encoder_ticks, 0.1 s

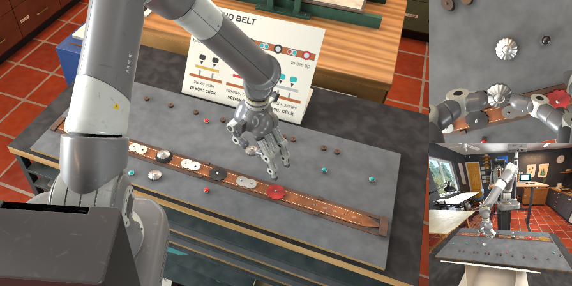R joints 0 43 -42 113 32 48 45, 472 -282 74, 1 0 -100, -60 -80 0, 27, tips 0 -28 158, 30 95 176, 0 22 160, -30 97 175. Torso joints 830. Base. Camera -344 -231 958, 69 5 -73, 7 -100 1
2053,2539,1572,3332,2410,2589,2555,27,0,-28,158,30,95,176,0,22,160,-30,97,175,830,0,0,2048

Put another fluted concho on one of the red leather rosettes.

2082,2531,1533,3379,2448,2589,2565,12,0,-24,156,30,95,176,0,15,157,-30,96,176,829,0,0,2048
